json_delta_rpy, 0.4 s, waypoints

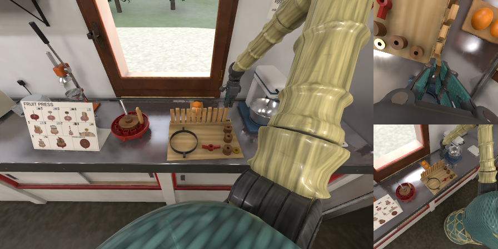R 516 -747 186, 0 0 -100, 79 -61 0, 11. Base. Head -40 45. Camera 113 -55 752, 54 -45 -71, -64 -77 0

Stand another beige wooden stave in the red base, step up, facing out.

{"arm": {"position": {"x": 1.5, "y": 3.4, "z": 154.1}, "rotation": {"roll": -0.5, "pitch": 0.3, "yaw": 0.5}, "grip": 0.00}, "head": {"pan": 0.1, "tilt": 0.0}}
